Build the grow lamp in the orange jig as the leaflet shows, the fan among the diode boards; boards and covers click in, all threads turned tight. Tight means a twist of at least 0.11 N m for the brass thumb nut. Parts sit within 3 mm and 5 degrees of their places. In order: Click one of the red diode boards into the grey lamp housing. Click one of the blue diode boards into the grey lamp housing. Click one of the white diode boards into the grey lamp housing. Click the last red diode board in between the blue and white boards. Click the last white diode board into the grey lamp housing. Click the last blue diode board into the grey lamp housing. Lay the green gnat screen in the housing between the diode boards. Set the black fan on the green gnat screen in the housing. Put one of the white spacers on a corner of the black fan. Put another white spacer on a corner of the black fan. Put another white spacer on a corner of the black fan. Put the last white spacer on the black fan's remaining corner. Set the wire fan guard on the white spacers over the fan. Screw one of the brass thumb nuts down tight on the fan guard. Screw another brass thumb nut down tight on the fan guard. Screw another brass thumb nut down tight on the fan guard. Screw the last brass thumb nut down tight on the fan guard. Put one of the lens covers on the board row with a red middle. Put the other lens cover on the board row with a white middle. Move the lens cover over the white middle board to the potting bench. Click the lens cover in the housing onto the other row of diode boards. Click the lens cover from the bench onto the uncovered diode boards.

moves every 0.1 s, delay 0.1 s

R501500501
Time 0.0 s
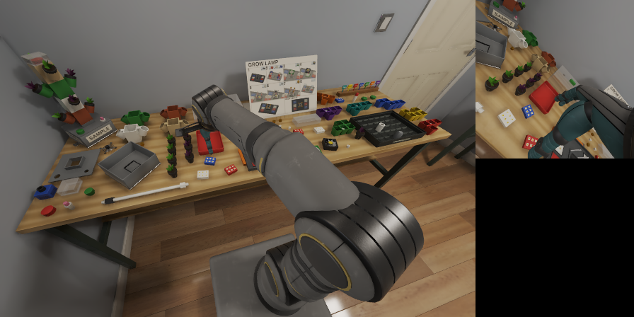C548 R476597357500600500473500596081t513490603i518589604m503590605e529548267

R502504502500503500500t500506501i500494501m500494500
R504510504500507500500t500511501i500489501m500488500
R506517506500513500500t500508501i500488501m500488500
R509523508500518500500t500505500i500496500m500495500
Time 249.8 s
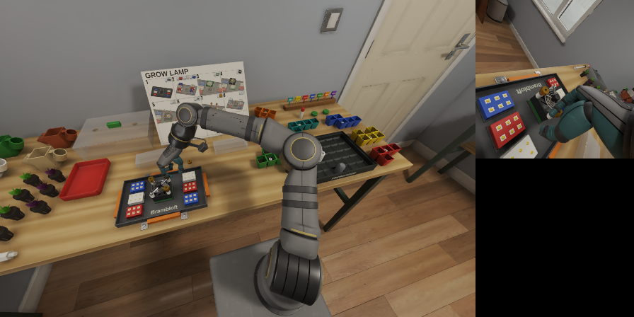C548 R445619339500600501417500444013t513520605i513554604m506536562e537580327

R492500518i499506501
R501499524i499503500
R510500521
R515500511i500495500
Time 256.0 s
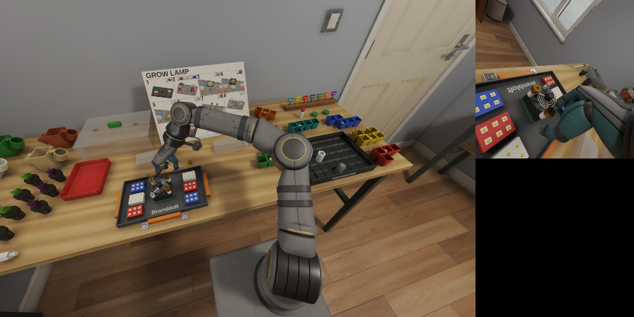C548 R443620345500600500417500445018t513520605i512565606m506537562e534582328

R514499495i500496499
R508500482i501495499
R498500475i501496499
R489500473
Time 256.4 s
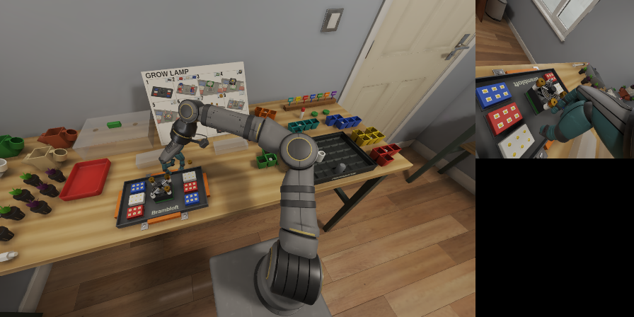C548 R447620344499600501416500445013t513520605i513555605m506536562e538580326

R483500485i500506501
R482501498i499510502
R487501505i498512502
hold
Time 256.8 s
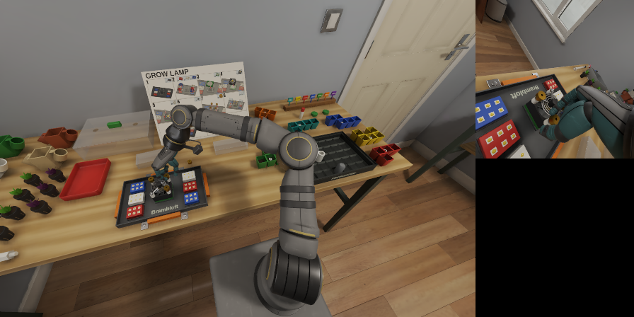C548 R442620339500600500417500445014t513520605i513557605m506536562e535579327

R499499501i499500500
Ri500498500
hold
Rt500504500i501497500
R500501500500503500500t499506500i500494500
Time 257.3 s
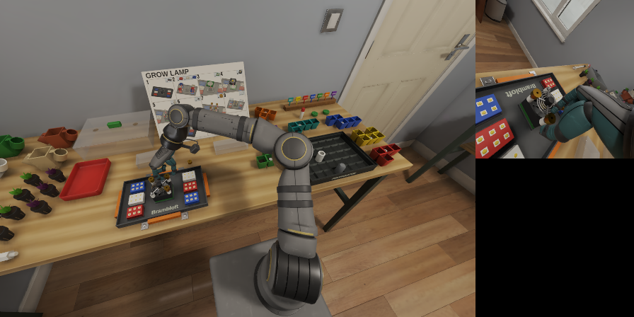C548 R441620340500600500417500445015t513521605i513560605m506536562e533580327

R498502500500505500500t500506500
R498502500500505500500t500506500i500495500
R499501500500503500500t500505500i500494500
R500500500500502500500t500501500i501494500
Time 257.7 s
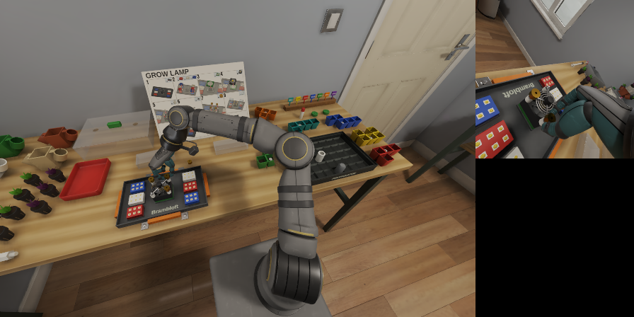C548 R440621340500600500414500449007t513526605i513554606m506536562e534579327

R500500500t500503499i500498499
Rt502517494i503485494m500500499
Rt504531485i506473486m500500497
Rt505539478i507465479
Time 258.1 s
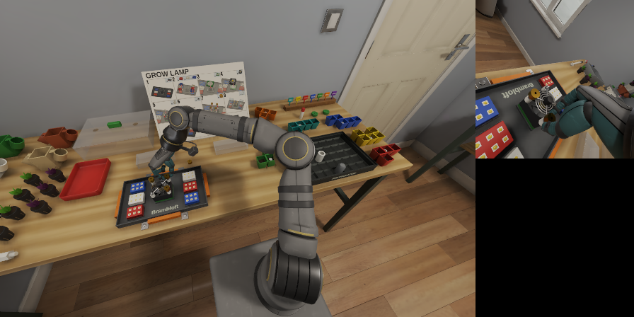C548 R440621340500600500413500450005t513527605i513552605m506537561e534579326

Rm500500497
Rm500500497
hold
R500500500500504500500m500500497e503501500
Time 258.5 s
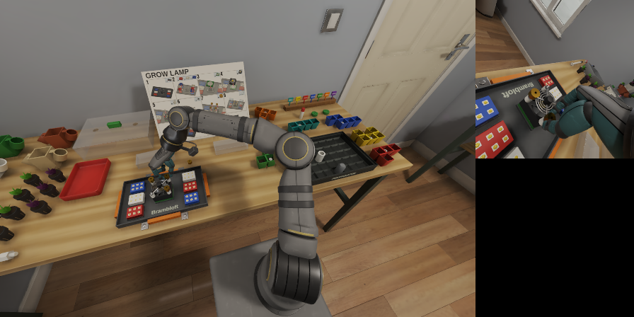C548 R440621340500600500413500450003t513529604i514551605m506537557e534579326

R500500500500508500500
R500499500500511500500
R500499500500513500500m500500498
R500500500500515500500
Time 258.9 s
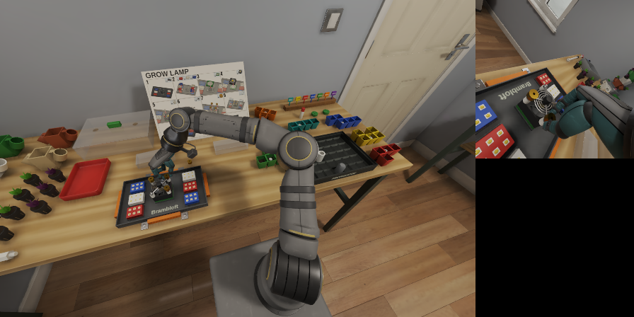C548 R440621340500600500409500459003t512528604i514551605m506537555e535578326

R500500500500516501500
R500500501500517501500t508537478m500501498
R500499501500518500500
R500499501500518500500
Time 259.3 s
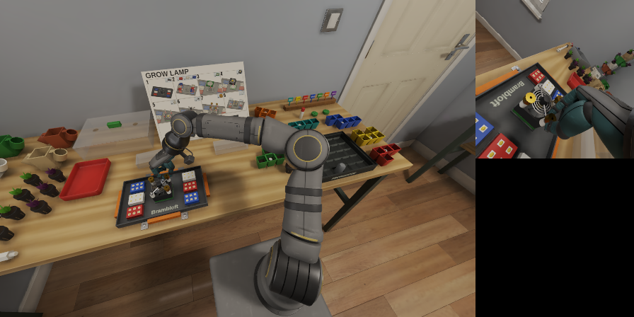C548 R440621340500600500402500481002t508529604i514550605m506538553e539571321

R500499501500517500500
R500500502500512500500t513537478i506468480
hold
hold
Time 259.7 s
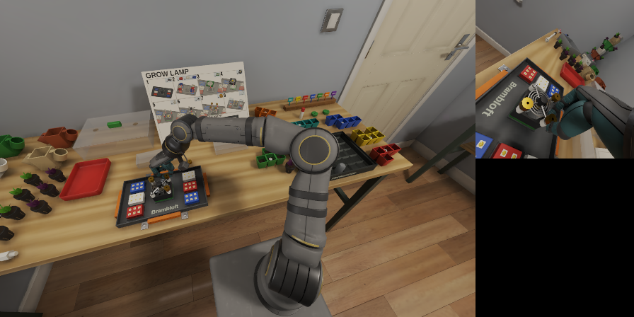C548 R440621340500600500400500497002t506529604i514550605m506538552e539566316

hold
R500499502500504500500t515537478
R500499502500508500500
R501499502500511500500
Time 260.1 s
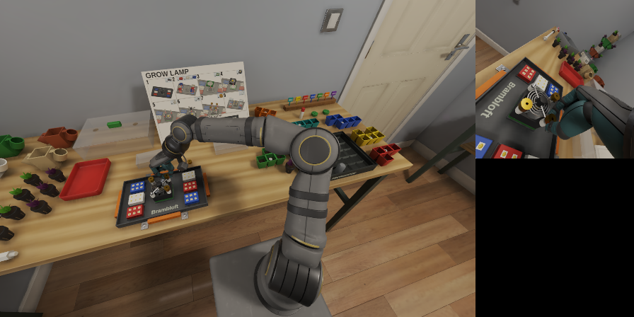C548 R440621340500600500400500502003t509528604i514550605m506538552e539565315

R501499501500512500500
R501500501500514500500
R500500501501515500500
R500499501501516500500
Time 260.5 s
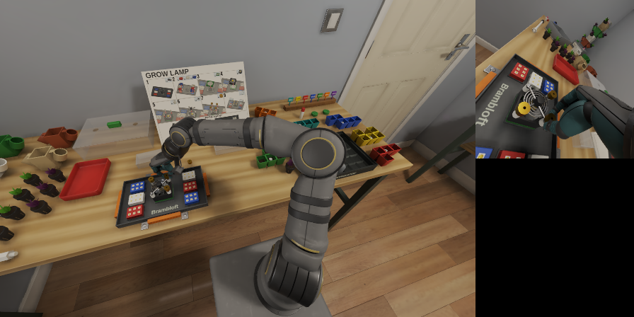C548 R440621340500600500402500519003t511528604i514550605m506538552e538560309

R501499501500517500500t512538477i507469481
R501499501500517500500
R501499500500515500500
R500499500500514500500
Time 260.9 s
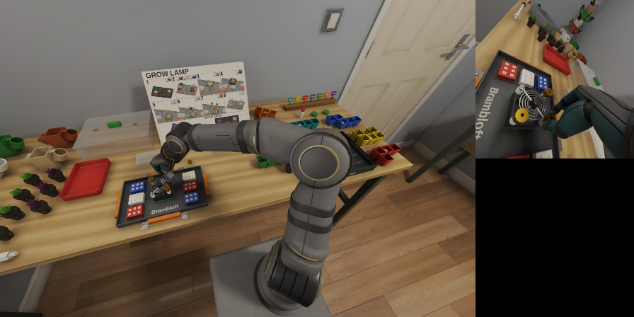C548 R440621340500600500408500538003t515528605i513550605m506538552e534555300

R500500500500512500500
R500499500500511500500
R500499500500511500500
R500500500500511500500
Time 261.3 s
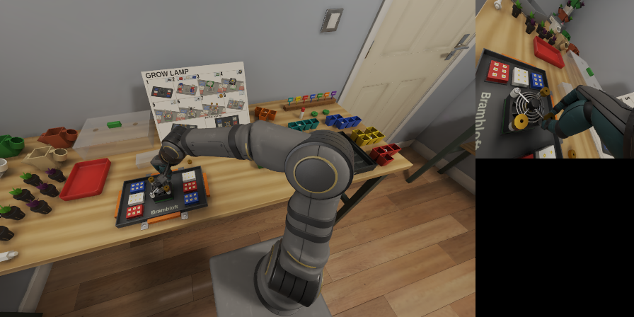C548 R440621340500600500414500551003t515528605i513550605m506538552e531552294

R500500500500510500500
R500500500500509500500
R500499500500509500500
hold
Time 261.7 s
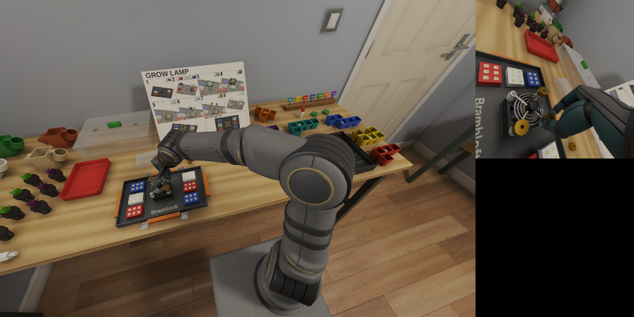C548 R440621340500600500421500561003t514528605i513550605m506538552e528550289

hold
hold
R500500500500504500500
R500500500500507500500
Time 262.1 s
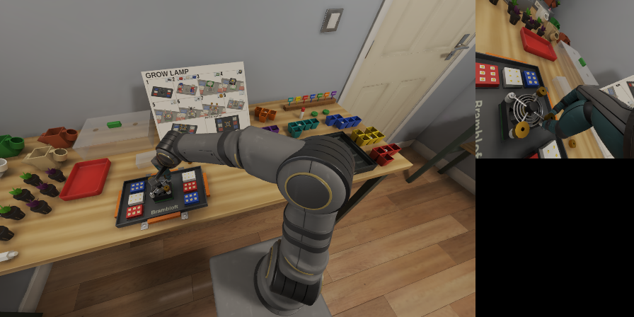C548 R440621340500600500423500564003t514528605i513550605m506538552e527550288

R500499500500509500500
R500499501500509501500
R500499501500510501500
R500499501500510500500
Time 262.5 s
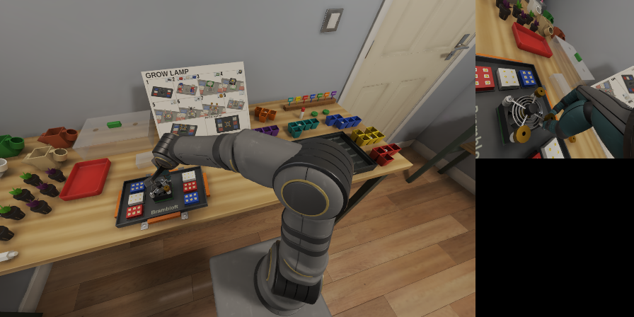C548 R440621340500600500430500572003t513528604i513550605m506538552e525550286

R500499500500510500500
R500499500500511500500
R501499500501511500500
R501499501501511500500
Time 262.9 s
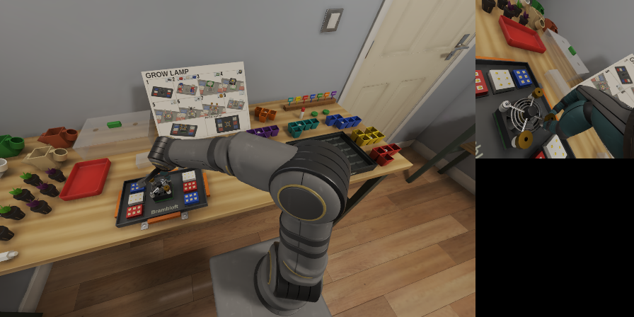C548 R440621340500600500440500580003t512528604i513550605m506538552e524549285

hold
R500499501500504500500
hold
hold
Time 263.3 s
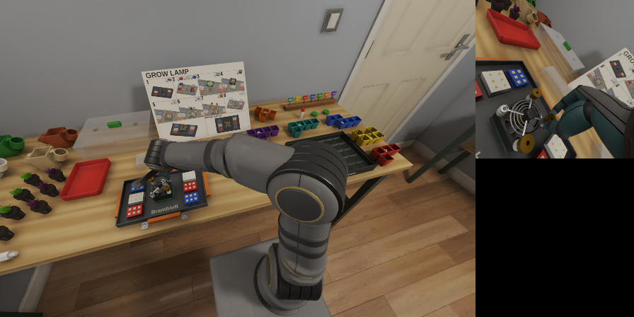C548 R440621340500600500445500584003t511528604i513550605m506538552e523550285

hold
R501499501500504500500
R501499501500507500500
R501499501500510500500
R501499501500511500500
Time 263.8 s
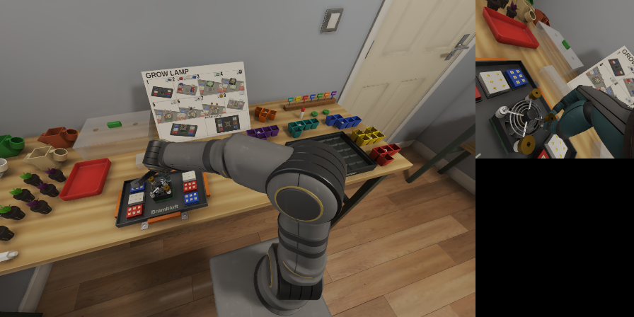C548 R440621340500600500450500586003t511528604i513550605m506538552e523550285

R501499501500512500500
R501499501500513500500
R500499501500511500500
R501499501500508500500
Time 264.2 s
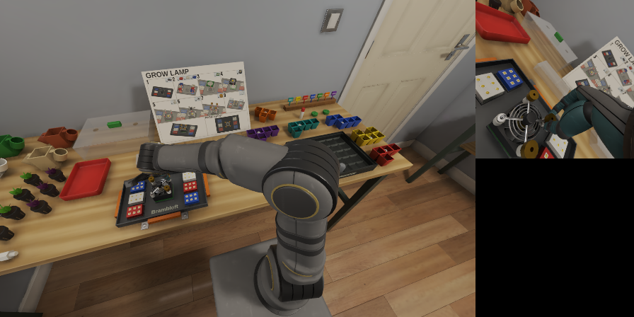C548 R440621340500600500463500593003t509529604i514550605m506538552e521550287

R501499501500506500500t515538477
R501499501500505500500
R501499501500505500500
R501499501500505500500
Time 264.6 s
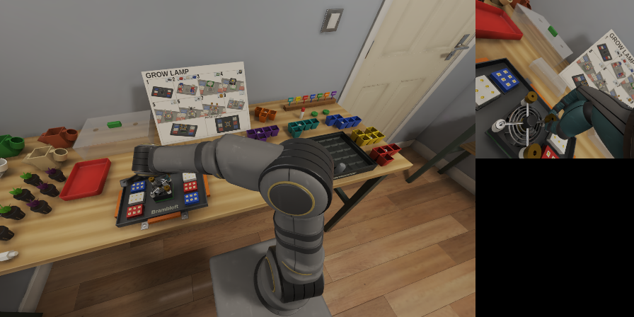C548 R440621340500600500470500595003t509529604i514550605m506538552e521551288

Rt516538476i507469482
hold
hold
Rt514530485i505476488
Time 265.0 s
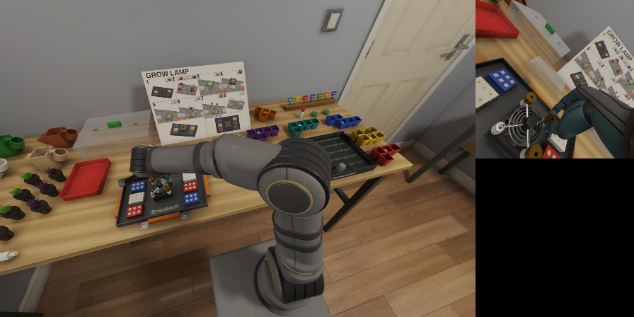C548 R440621340500600500473500596003t509528604i513550605m506538552e520551288

R501498501t505511497i501491497
Rt500499500i500501500
R501497501t500499500
Rt501499500i500502500
Rt501499500i500502500
Rt502494499i500506500m500500502
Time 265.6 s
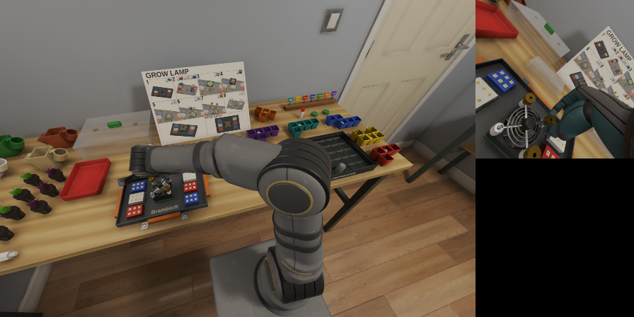C548 R440620340500600500473500596007t508525605i513553605m506538552e520551288

Rt504492499i500508500m500499505
Rt504494500i500506500m500499507
R500498501i499503500m500499506
R501486502i499501500m499500505
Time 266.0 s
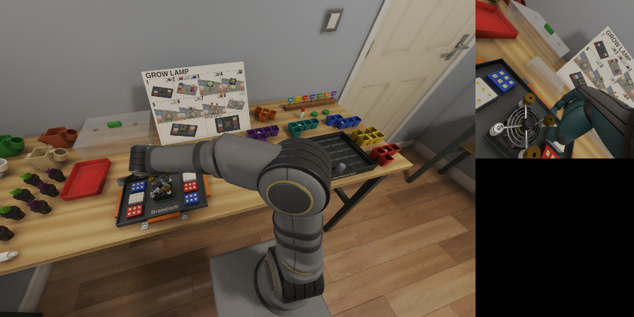C548 R440620340500600500473500596017t512519604i513560605m506537558e520551288

R502474503500498500500
R504470510500492500500m500500502
R507475517500485500500
R509485523499481500500m500500501
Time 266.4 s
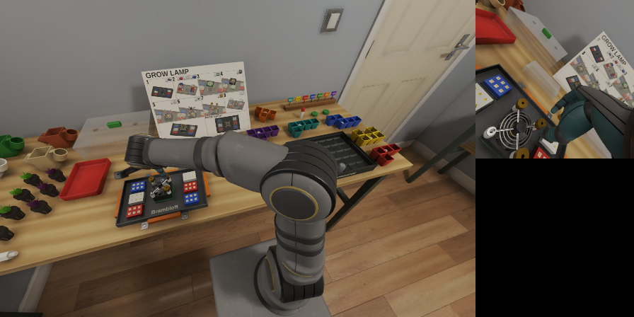C548 R441612342500600500468500595018t512518604i513560605m505536561e522550285

R510493525500479500500
R509498526500478500500e510502512
R510500526500478500500
R510500526500479500500
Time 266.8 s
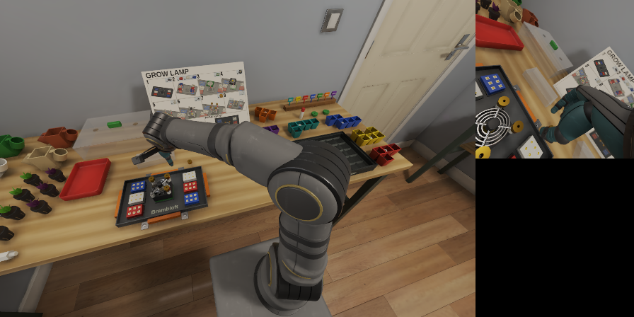C548 R444609351500600500444500583018t512518604i513560605m505536562e526550288

R510500525500479501500
R509500525500479501500
R510500526500479500500
R510501525500479500500
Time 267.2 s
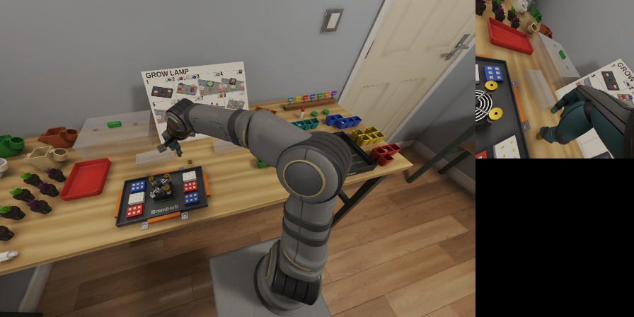C548 R447609360500600500424500565018t512518604i513560605m505536562e531554298

R509503524500479500500
R508507520500483501500
R506512515500487500500
R504510508500493500500
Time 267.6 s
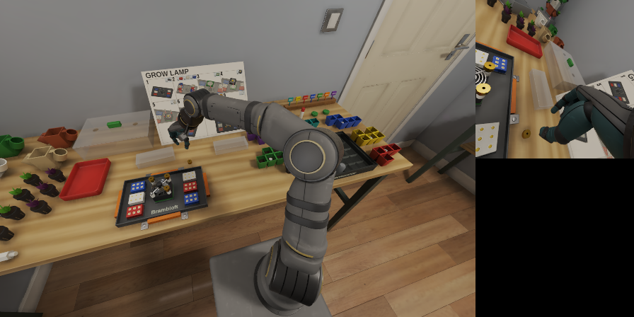C548 R450611368500600500411500545018t512518604i513560605m505536562e536560309

R501505504
hold
hold
hold
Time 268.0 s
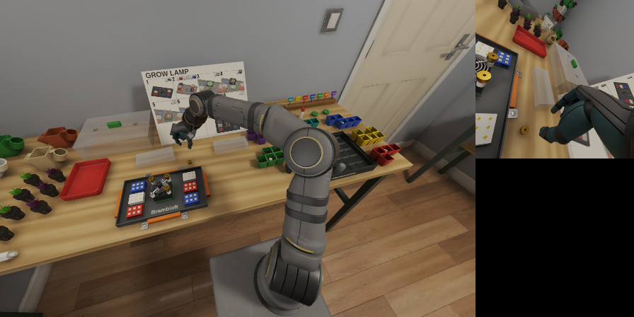C548 R451613369500600500409500541018t512518604i513560605m505536562e536562311

R501510499
R501522499
R502535499
R502540499
R501538499
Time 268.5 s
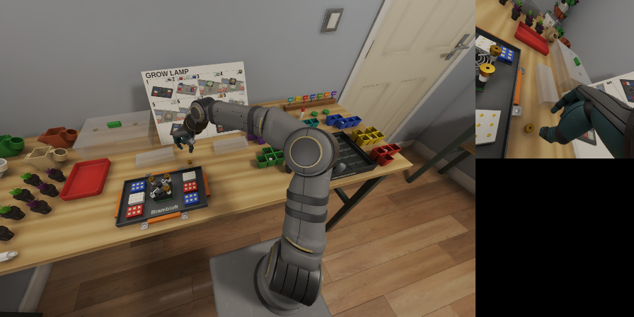C548 R451620369500600500409500541018t512518604i513560605m505536562e536562312

R501531499
R501523500
R501516500e501506506
R500509500
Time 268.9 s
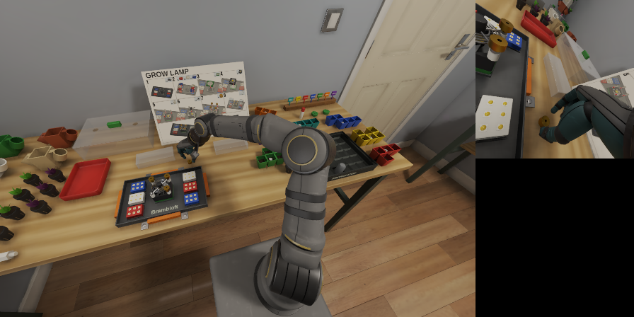C548 R451633369500600500409500541018t512518604i513560605m505536562e536565315

hold
hold
hold
R501500501t500503500i500498500
R501501501501499500500t500505500i500496500
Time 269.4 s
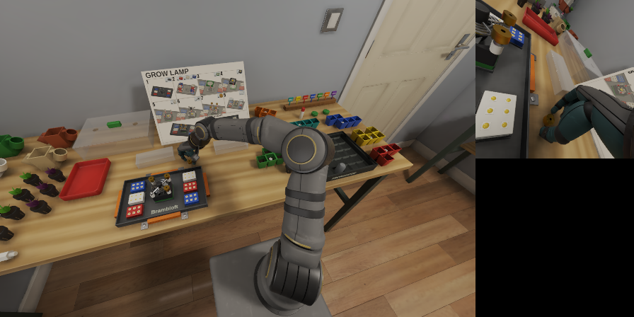C548 R451634369500600500409500541017t512519604i513560605m505536562e536565315

hold
Rt500504500i500496500
Rt500504500i500496500
Rt500504500i500496500
Rt500504500i500496500
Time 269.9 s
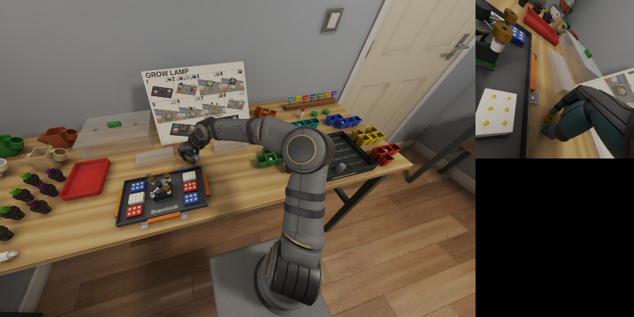C548 R451635369500600501409500540009t513524604i513555605m505536562e537566315

Rt500504500i500496500
Rt501500500i500499500
Rt501504499i501496499
Rt501508497i501492497m500500498
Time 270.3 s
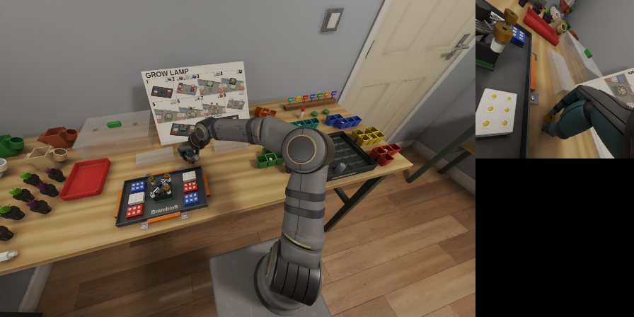C548 R451635369500600501409500541007t513526605i513554606m505536562e537565315

Rt501511497i502490497m500500497
hold
Ri501490497m500500497
Ri501490497m500500497
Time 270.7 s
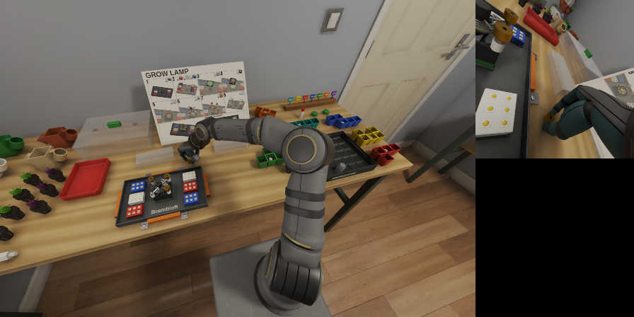C548 R451635369500600501409500541004t513528604i514552605m505537559e537566315

hold
Rt501510497m500500497
hold
hold
R501484500m500500498
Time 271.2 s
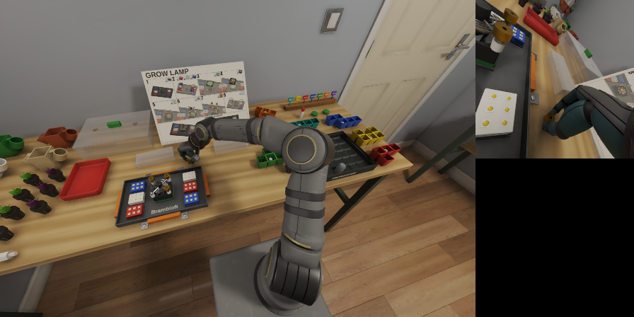C548 R451635369500600501409500541004t513527604i513552605m505537555e537566315

R500468500
R499450496
R496444490m500501498
R490447476500501500500
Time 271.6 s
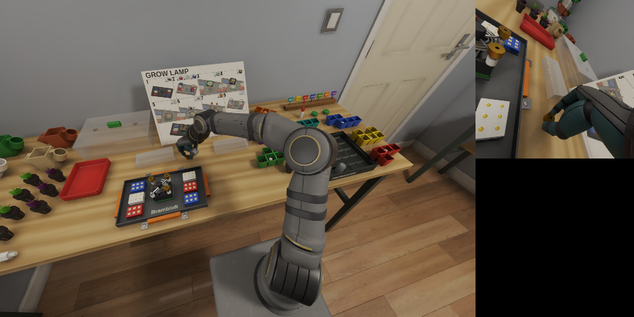C548 R451625368500600501409500541004t513527604i513552605m505537554e537563313

R483458463
R478474450
R475487444
R475496441e489484468
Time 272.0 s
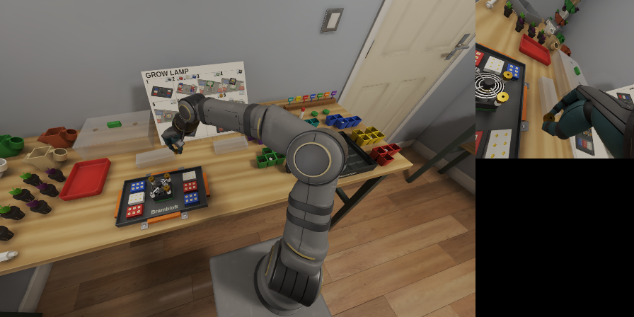C548 R445608354500600501409499541005t513527604i513552605m505538552e534554299

R474500441499501500500e488487469
R475504443
R477509447
R484517462
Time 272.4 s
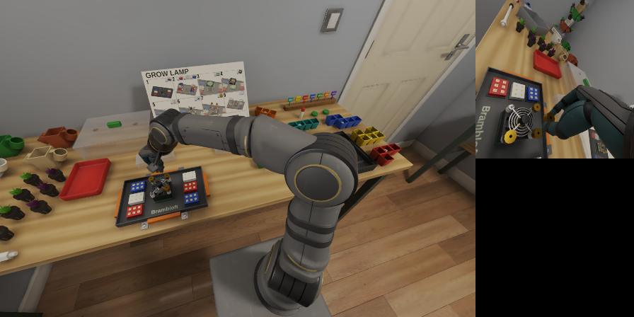C548 R435609332500600501409500542005t513527604i513552605m505538552e529550288

R492522479500500500500
R497518493
R499510499
hold
